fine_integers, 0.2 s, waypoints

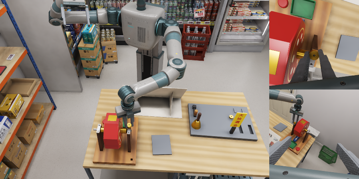R 511 -199 610, 66 56 -51, 72 -66 20, 128. L 771 288 221, 0 -1 -100, -73 68 0, 25. Base. Camera 1337 666 1216, -60 -35 -72, -48 88 -3
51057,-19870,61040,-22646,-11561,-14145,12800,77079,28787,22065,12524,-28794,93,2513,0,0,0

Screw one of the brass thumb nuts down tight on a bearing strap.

51058,-19846,61042,-22651,-11577,-14147,12800,77144,28866,22169,3565,-31266,97,1583,5,-5,-3
